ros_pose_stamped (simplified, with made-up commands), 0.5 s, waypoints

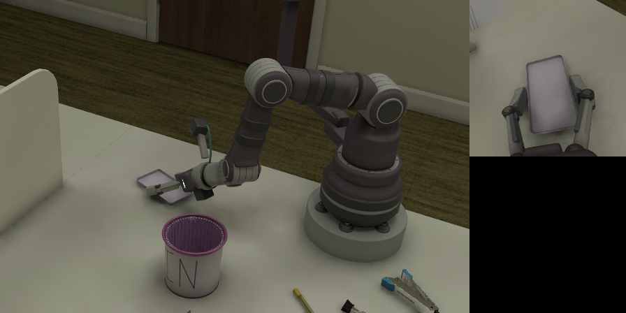R 276 -193 16, 34 -75 -57, -91 -41 0, 56. Camera 597 838 757, -34 -78 -53, -93 35 8
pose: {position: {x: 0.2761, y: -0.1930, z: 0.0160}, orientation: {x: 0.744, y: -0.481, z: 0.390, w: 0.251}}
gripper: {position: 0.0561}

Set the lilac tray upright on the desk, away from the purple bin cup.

pose: {position: {x: 0.2766, y: -0.1932, z: 0.0143}, orientation: {x: 0.745, y: -0.481, z: 0.389, w: 0.250}}
gripper: {position: 0.0772}
